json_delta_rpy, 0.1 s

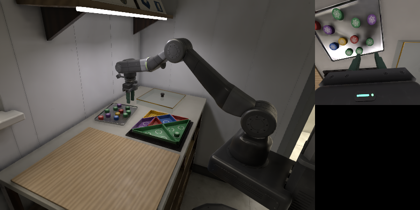R 773 89 85, -1 0 -100, 40 -92 -1, 42. Base. Camera -76 727 548, 63 -66 -42, -71 -71 6

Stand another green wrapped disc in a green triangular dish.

{"arm": {"position": {"x": 6.3, "y": -0.2, "z": -9.1}}}
